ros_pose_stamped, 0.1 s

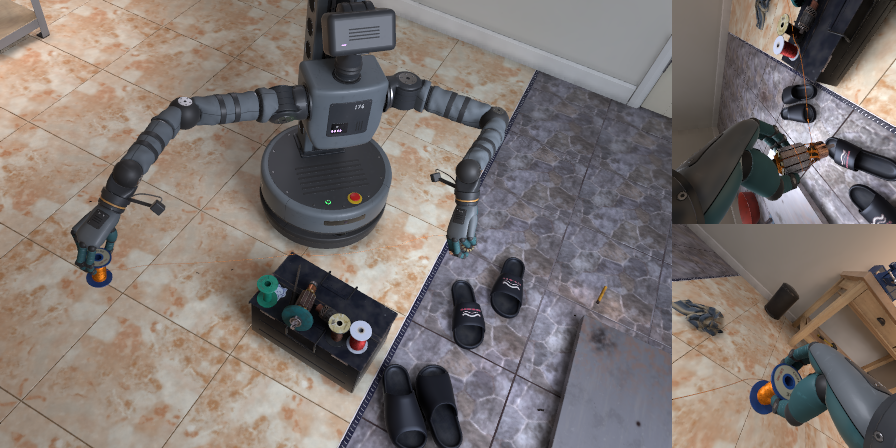R 419 -698 459, 12 -21 -97, 69 -68 23, 28, tips 15 25 123, 24 70 125, 7 65 125, -10 43 55, -22 42 50. L 513 232 378, 22 50 -84, -62 73 27, 34, tips 17 -22 125, 23 -73 125, 6 -69 125, -10 -43 56, -22 -42 51. Camera 1254 -508 1595, -57 26 -78, 29 95 11
right_pose: {position: {x: 0.4192, y: -0.6979, z: 0.4591}, orientation: {x: 0.917, y: 0.380, z: 0.014, w: 0.120}}
right_gripper: {position: 0.0276}
right_thumb: {thumb_x: 0.0151, thumb_y: 0.0245, thumb_z: 0.1227}
right_index: {index_x: 0.0240, index_y: 0.0697, index_z: 0.1246}
right_middle: {middle_x: 0.0069, middle_y: 0.0646, middle_z: 0.1247}
right_ring: {ring_x: -0.0099, ring_y: 0.0427, ring_z: 0.0555}
right_little: {little_x: -0.0219, little_y: 0.0420, little_z: 0.0504}
left_pose: {position: {x: 0.5129, y: 0.2320, z: 0.3778}, orientation: {x: -0.298, y: 0.911, z: 0.210, w: 0.190}}
left_gripper: {position: 0.0343}
left_thumb: {thumb_x: 0.0174, thumb_y: -0.0217, thumb_z: 0.1246}
left_index: {index_x: 0.0234, index_y: -0.0727, index_z: 0.1255}
left_middle: {middle_x: 0.0058, middle_y: -0.0692, middle_z: 0.1251}
left_ring: {ring_x: -0.0103, ring_y: -0.0433, ring_z: 0.0556}
left_little: {little_x: -0.0220, little_y: -0.0418, little_z: 0.0511}

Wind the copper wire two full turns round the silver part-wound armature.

right_pose: {position: {x: 0.4220, y: -0.7031, z: 0.4540}, orientation: {x: 0.917, y: 0.378, z: 0.019, w: 0.126}}
right_gripper: {position: 0.0130}
right_thumb: {thumb_x: 0.0165, thumb_y: 0.0485, thumb_z: 0.1158}
right_index: {index_x: 0.0221, index_y: 0.0550, index_z: 0.1209}
right_middle: {middle_x: 0.0055, middle_y: 0.0517, middle_z: 0.1188}
right_ring: {ring_x: -0.0101, ring_y: 0.0430, ring_z: 0.0552}
right_little: {little_x: -0.0216, little_y: 0.0420, little_z: 0.0504}
left_pose: {position: {x: 0.5001, y: 0.2265, z: 0.3791}, orientation: {x: -0.264, y: 0.930, z: 0.193, w: 0.170}}
left_gripper: {position: 0.0198}
left_thumb: {thumb_x: 0.0182, thumb_y: -0.0567, thumb_z: 0.1123}
left_index: {index_x: 0.0212, index_y: -0.0537, index_z: 0.1202}
left_middle: {middle_x: 0.0055, middle_y: -0.0534, middle_z: 0.1185}
left_ring: {ring_x: -0.0106, ring_y: -0.0426, ring_z: 0.0560}
left_little: {little_x: -0.0213, little_y: -0.0409, little_z: 0.0519}
